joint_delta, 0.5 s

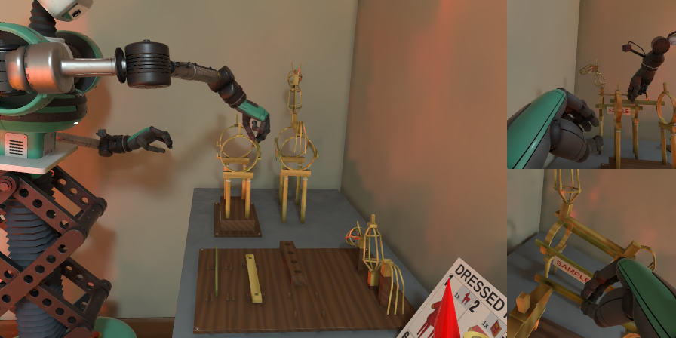R joints 101 4 -100 71 61 -57 82, 611 133 260, 5 24 -97, 100 2 6, 1, tips 16 38 124, 24 54 125, 7 53 126, -9 41 57, -20 38 54. L joints -51 1 23 131 149 -36 -94, 314 271 196, 79 -50 -35, -57 -38 -73, 13, tips 15 -33 124, 21 -61 125, 4 -61 125, -12 -62 122, -28 -63 109. Torso joints 253. Base. Camera 479 -1209 524, 9 96 -26, 100 -9 4

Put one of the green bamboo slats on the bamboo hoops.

R499495502488510497486499t501510497i499496498m499494497r500500500l501500500 L500500500500500500500501t500500500i500500500m500500499r500501500
